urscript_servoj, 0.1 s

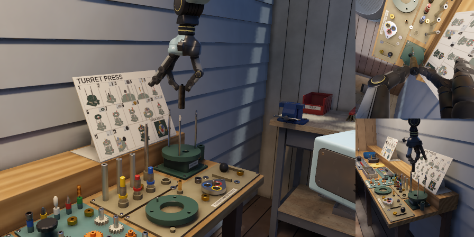R joints -6 44 -7 75 9 59 -50, 873 50 339, 4 5 -100, 68 73 7, 18, tips 0 -23 175, 30 106 172, 0 19 177, -30 106 172. Torso joints 696. Camera -99 604 488, 85 -47 -24, -48 -88 2
servoj([-0.1116, 0.7691, -0.1145, 1.3026, 0.1499, 1.0337, -0.8642])
rq_move(224)
set_thumb([0.000, -0.023, 0.175])
set_index([0.030, 0.106, 0.172])
set_middle([0.000, 0.019, 0.177])
set_ring([-0.030, 0.106, 0.172])
set_torso([0.696])

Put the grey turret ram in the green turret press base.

servoj([-0.1255, 0.8274, -0.1790, 1.2816, 0.1950, 0.9912, -0.6345])
rq_move(249)
set_thumb([0.000, -0.002, 0.166])
set_index([0.030, 0.107, 0.171])
set_middle([0.000, -0.013, 0.162])
set_ring([-0.030, 0.107, 0.171])
